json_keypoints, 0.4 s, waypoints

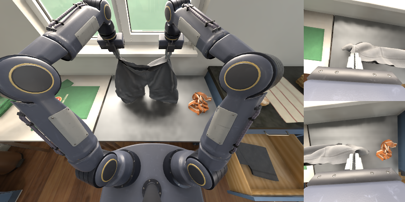R 576 -88 789, 32 0 -95, 0 -100 0, 6. L 577 189 790, 32 0 -95, 5 -100 1, 2. Base. Head 0 55. Camera 45 0 1111, 57 0 -82, 0 -100 0
{"right": {"points": [537.9, -88.2, 902.9, 575.9, -75.1, 789.1, 575.8, -100.8, 789.0]}, "left": {"points": [539.2, 188.8, 903.4, 577.8, 178.3, 789.7, 576.7, 200.1, 789.4]}, "base": [0.0, 0.0, 0.000], "head": [-0.001, 0.961]}

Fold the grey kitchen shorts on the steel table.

{"right": {"points": [528.5, -80.5, 977.9, 576.9, -67.2, 868.1, 576.8, -94.6, 868.2]}, "left": {"points": [529.3, 195.0, 977.9, 577.8, 184.8, 868.1, 577.7, 204.8, 868.0]}, "head": [-0.003, 0.961]}
